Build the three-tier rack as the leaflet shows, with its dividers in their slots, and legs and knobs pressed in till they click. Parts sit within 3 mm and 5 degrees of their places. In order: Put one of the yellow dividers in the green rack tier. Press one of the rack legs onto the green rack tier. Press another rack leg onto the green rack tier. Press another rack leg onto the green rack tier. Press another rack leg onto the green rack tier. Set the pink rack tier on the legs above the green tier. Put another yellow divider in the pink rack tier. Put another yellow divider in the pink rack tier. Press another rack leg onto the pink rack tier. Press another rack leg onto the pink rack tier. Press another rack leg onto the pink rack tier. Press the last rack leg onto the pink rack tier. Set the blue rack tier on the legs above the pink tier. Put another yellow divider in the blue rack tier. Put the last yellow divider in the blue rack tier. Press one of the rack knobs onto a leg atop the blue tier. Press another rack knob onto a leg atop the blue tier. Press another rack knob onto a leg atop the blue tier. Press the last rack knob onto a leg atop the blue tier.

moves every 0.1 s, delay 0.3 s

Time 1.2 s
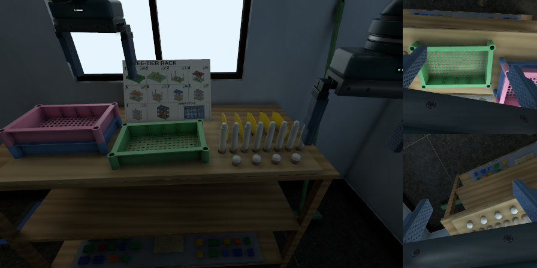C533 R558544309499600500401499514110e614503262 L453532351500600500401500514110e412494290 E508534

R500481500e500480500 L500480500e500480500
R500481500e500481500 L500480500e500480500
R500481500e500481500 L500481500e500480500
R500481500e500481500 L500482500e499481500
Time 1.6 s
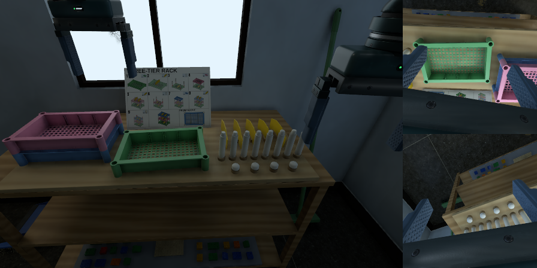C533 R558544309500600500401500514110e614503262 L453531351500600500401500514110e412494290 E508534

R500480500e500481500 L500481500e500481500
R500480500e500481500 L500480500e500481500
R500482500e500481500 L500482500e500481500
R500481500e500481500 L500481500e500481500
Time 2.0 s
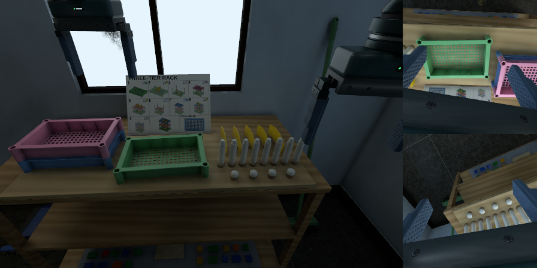C533 R558544309500600500401500514110e614503262 L452532351500600500401500514110e412494290 E508534

R500481500e500481500 L500481500e500481500
R500482500e500481500 L500481500e500481500
R500482500e500481500 L500482500e500481500
R500481500e500481500 L500482500e499481500
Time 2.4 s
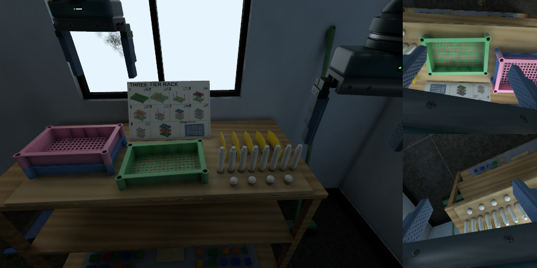C533 R558544309500600500401500514110e614503262 L453531351500600500401500514110e412494290 E508534

R500481500e500481500 L500482500e499481500
R500481500e500480500 L500480500e500480500
R500481500e500481500 L500481500e500480500
R500482500e500481500 L500481500e500481500
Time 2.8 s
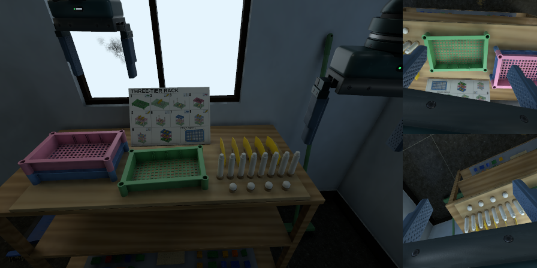C533 R558544309500600500401500514110e614503262 L452532351500600500401500514110e412494290 E508534

R500484500e501482500 L500484500e499482500
R500489500e501485500 L500489500e498485500
R500494500e501491500 L500494500e498491500
R500498500
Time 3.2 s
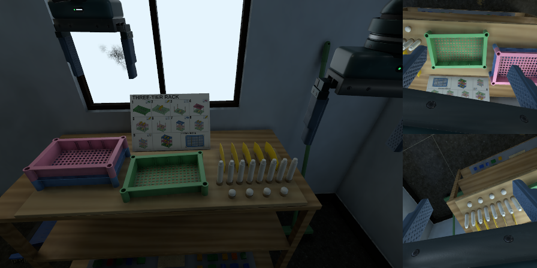C533 R558545309500600500401500514110e615503262 L453532351500600500401500514110e411494290 E508534

hold
hold
hold
hold
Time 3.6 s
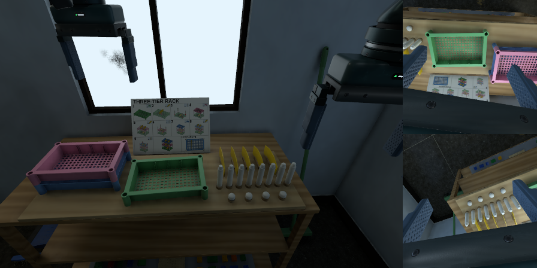C533 R558546309500600500401500514110e615505262 L453534351500600500401500514110e411496290 E508534

E493501
E470503
E439507
E412509
E402510
E414509
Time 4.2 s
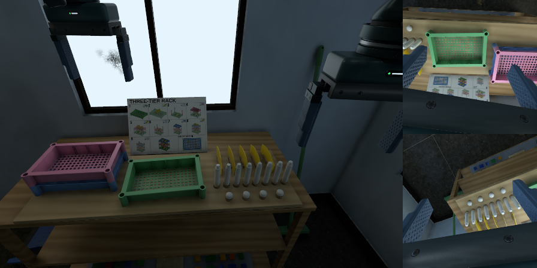C534 R552546312500600500400500508110e612504270 L444533347500600500400500507110e407496284 E504534

E445506
hold
hold
hold
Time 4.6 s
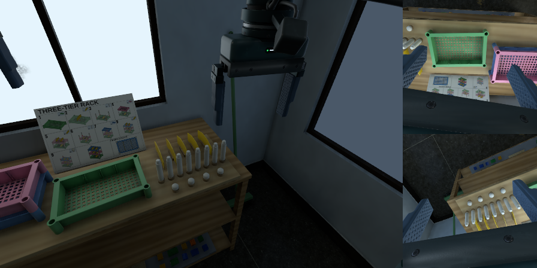C536 R516545325500600500405500469110e588503309 L403532317500600500405500469110e393495244 E482536

hold
hold
hold
B501500501
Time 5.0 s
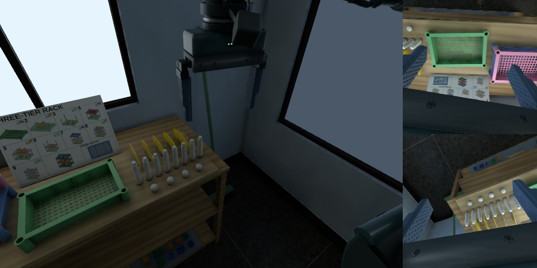C537 R510545326500600500407500464110e583503314 L398532311500600500407500463110e392494238 E478537

B505502507
B513505518
B523508532
B532512545
B540515555
B545518563
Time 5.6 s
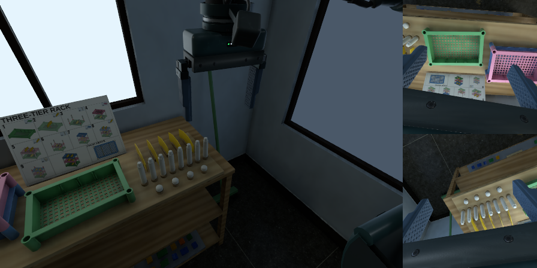C536 R510545326499600500407499464110e583503314 L398532311500600500407500463110e391495238 E478537

B549520568
B551521572
B552521573
B550521571
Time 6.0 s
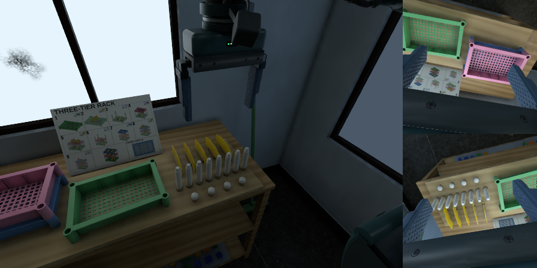C537 R510545326500600500407499464110e583503314 L398532311500600500407500463110e392495237 E478537

B548520568
B543517561
B537514552
B529511541
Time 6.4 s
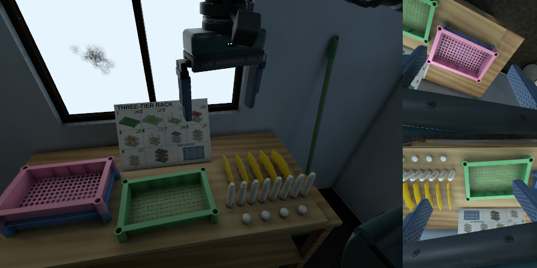C537 R511545326500600500407500464110e583503313 L398532311501600500407500463110e392494237 E478537

B521508530
B511504517
hold
hold
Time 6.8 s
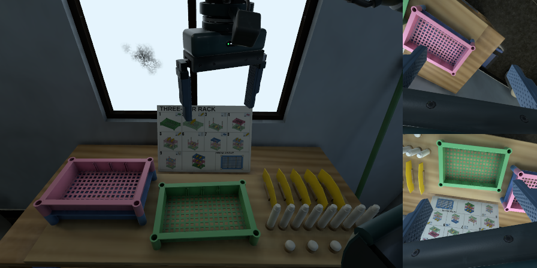C537 R511545326500600500407500464110e583503313 L398532311501600500407501463110e392494237 E478537

hold
hold
hold
R505508503500501500460 L501509503500497500460
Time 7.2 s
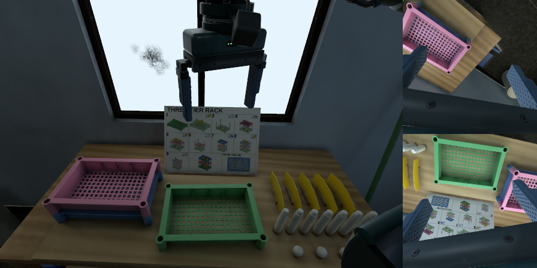C536 R510545326500600500407500464110e583503314 L398532311500600500407500463110e392495238 E478537

R512517505500502500460 L504518506500493500460
R519528510500504500460 L505529511500488500460
R523536513500505500460 L505538514500485500460
R526541514500506500460e525523497 L506543515500483500460e494516513
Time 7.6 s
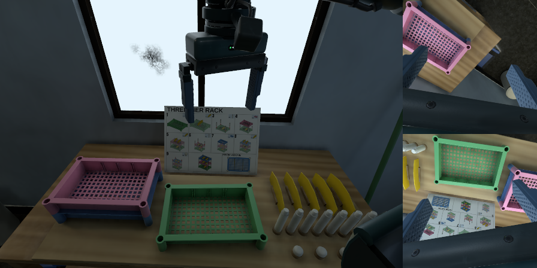C536 R513549327500600500406500465100e586506314 L399536312500600500409500459099e392496239 E478537

R527542514500506500468e524522495 L508544515500483500500
R527543514500506500500e523524494 L507546515501483500500e495519516
R527542514500506500500e521524493 L507544516501483500500e496521516
R527542514500506500500e520523492 L507544515500482500500
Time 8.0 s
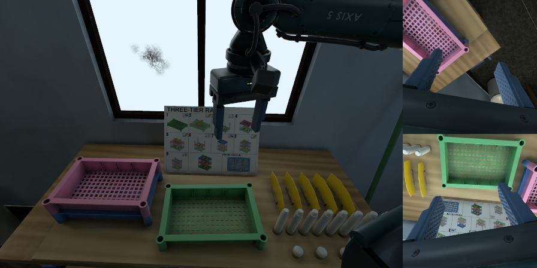C537 R525569334500600500403500475060e596516313 L402557319500600499424500435059e390501244 E478537

R527543514500506500500e518522492 L507545516500482500500
R528543515500506500500e516522492 L507546516501482500500
R527543515501506500500e514519492 L506546516501482500500e501525519
R526542515501506500500 L506544515500483500500e501528519
